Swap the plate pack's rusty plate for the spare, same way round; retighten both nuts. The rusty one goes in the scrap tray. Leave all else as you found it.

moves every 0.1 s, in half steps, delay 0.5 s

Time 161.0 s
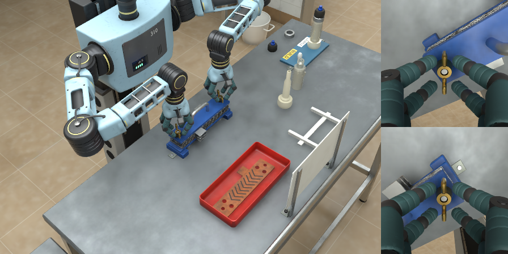C546 R474766502500600500403500475018t519483631i519517631m481517631r481483631e413723457 L510766544500600500405500469017t518517631i519483631m481483631r481517631e544706612

Rt500505500m500496501 Lt500495500i500504500m500505500r500496500
Rt500500499i500496500m500496500r500504500 Lt500501500i500504500m500501500r500496500
Ri500496500m500498500r500504500 Li500499500m500500499r500496500
Rt500503499i500499500m500498499r500501500 Lt500492497i500508497m500510496r500493497
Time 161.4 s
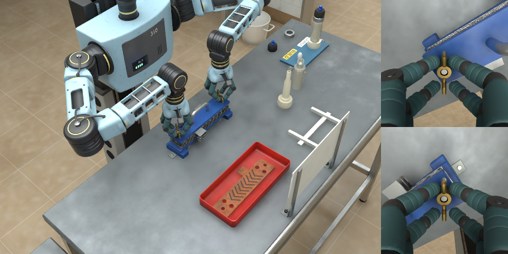C546 R474766502500600500403500475008t519489631i519513631m481513631r481487631e413723457 L510766544500600500405500470007t518511631i519488631m481488631r481513631e544706612

Rt500515494i500485492m500482491r500516491 Lt500481491i500525486m500526486r500477487
Rt500524487i500470480m500468479r500531479 Lt500473483i500537473m500538472r500464473
Rt500529481i500462470m500461469r500539469 Lt500472481i500539468m500540468r500462469
R499498501500506500500 L499498501500506500500i500538470
R499498501500540500500 L499498501500536500500t500473482r500463470
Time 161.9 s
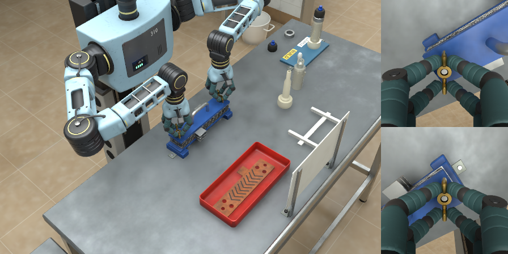C546 R474766502500600500403500475004t519489631i519510631m481510631r481490631e413723457 L510766544500600500405500470004t518510631i519489631m481490631r481510631e544706612

R499498501500578500500 L499498501500572500500
R499498501500608500500 L499498501500602500500i500538469e503504503
R499498501500622500500 L499498501499614499500
R497498503500628500500 L499498501499618499500
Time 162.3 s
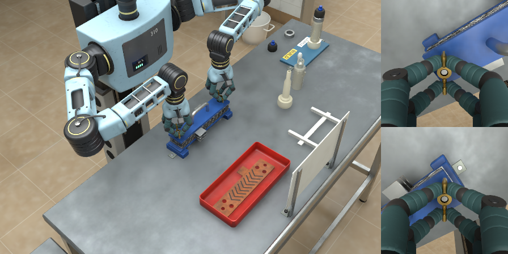C546 R474766502500600500403500475000t519493630i519508630m481507630r481492630e413723457 L510766544500600500405500470000t518507630i519492630m481493631r481508630e544706612

R497498503500628500500 L499498501500620500500
R497498503500630500500e500492500 L499498501500620500500
R499498501500628500500 L499498501500620500500e500506497
R499498501500630500500 L499498501499620501500
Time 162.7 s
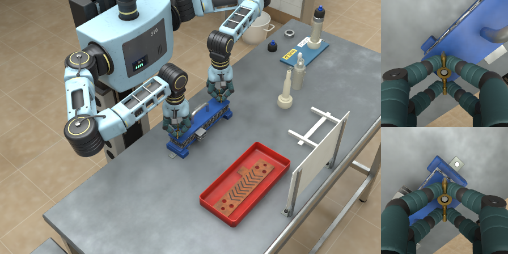C546 R474766502500600500400500507000t519493630i519508630m481508630r481492630e414723458 L510766544500600500400500500000t519507630i519492630m481493631r481508630e544707612

R499498501500630500500 L499498501499622501500
R499498501500630500500 L499498501500622500500
R499498501500622500500 L499498501500616500500e500502497
R499498501500590500500 L499498501500584500500t500474483m500537470r500462471
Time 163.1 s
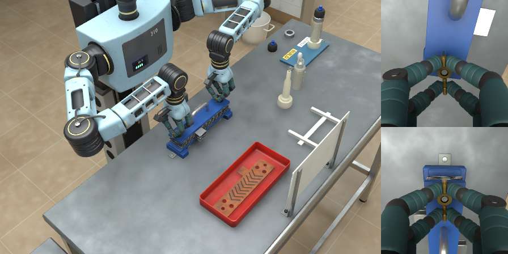C546 R474766502500600500435500576000t519493630i519508630m481508630r481492630e413722457 L510766544500600500426500567000t519507630i519492630m481493630r481508630e544708612

R499498501500552500500t500527483m500461469r500536472 L499498501500548500500
hold
hold
hold
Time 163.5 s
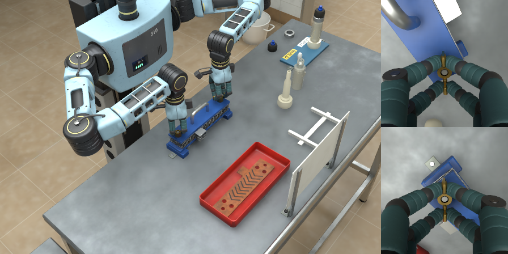C546 R474766502500600500501500600000t519493630i519508630m481508631r481493630e413722457 L510766544500600500484500599000t519506630i519491631m481494630r481509630e545709612

hold
Rt500515492i500480488m500477487r500519488 Lt500486493i500523488m500521488r500478488
Rt500499500i500499500m500501500r500501500 Lt500499500i500499500m500501500r500501500
Rt500498500i500502500m500502500r500498500 Lt500502500i500498500m500498500r500502500
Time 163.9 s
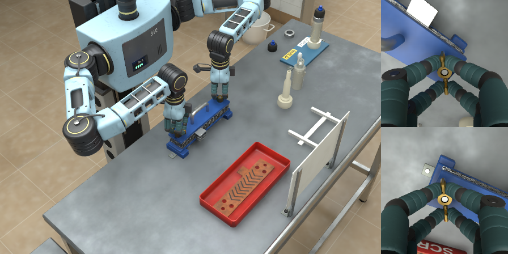C546 R474766502500600500530500595000t518492631i519507630m481509631r481494630e413722457 L510766544500600500511500599000t519506630i519490631m481494630r481510631e545709612

Rt500496500i500504500m500504500r500496500 Lt500504500i500496500m500496500r500504500
R499500501t500495500i500506500m500505500r500494500 Lt500507500i500495500m500492500r500505500
Rt500495500i500506501r500493501 Lt500508500i500494500m500492500r500506500
Rt500497500 Lt500505500i500498500m500494500r500502500
Rm500501500
R497490503t500498500i500504500m500502500r500497500 L499490501t500502501i500499500m500497500r500501500
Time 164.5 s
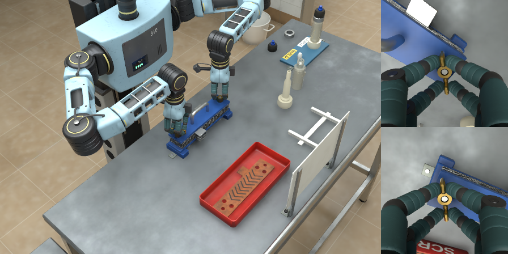C546 R474766502500600500531500595005t518488631i519509630m481512631r481491630e413722457 L510766544500600500512500599005t519509630i519487631m481492631r481513631e545709612

R499472501i500503500r500497500 L499474501t500502501r500501500
R497454500t500496500i500505500m500504500r500495500 L500454503t500505500i500496500m500496500r500503500
R496438498e504466502 L500438506i500497500e497488500
R489430497t500496500i500505500m500505500r500495500e494456500 L504428513t500505500i500495500m500495500r500505500e495474512
